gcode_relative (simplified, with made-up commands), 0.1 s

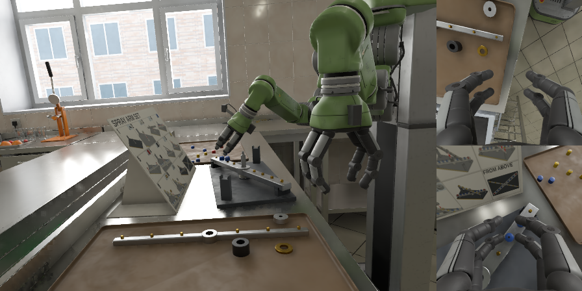R 556 72 104, 57 -21 -80, -34 -94 0, 20, tips 18 -18 147, 18 18 147, -18 18 147, -18 -17 146. L 345 610 149, 0 0 -100, -98 -18 0, 55, tips 19 36 146, 18 -35 146, -18 -36 146, -18 35 146. Base. Camera 533 1102 327, 4 -98 -20, -100 -3 -7

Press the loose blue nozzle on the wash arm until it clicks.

T1 G91 G1 X-0.2 Y-0.5 Z-1.0 A0.0 B0.0 C0.0 S11.5
T1 M100 (thumb) 0.0 3.0 0.0
T1 M100 (index) 0.0 -2.0 0.0
T1 M100 (middle) 0.0 -2.0 0.0
T1 M100 (ring) 0.0 1.9 0.0
T2 G91 G1 X0.0 Y0.0 Z0.0 A0.0 B0.0 C0.0 S54.7
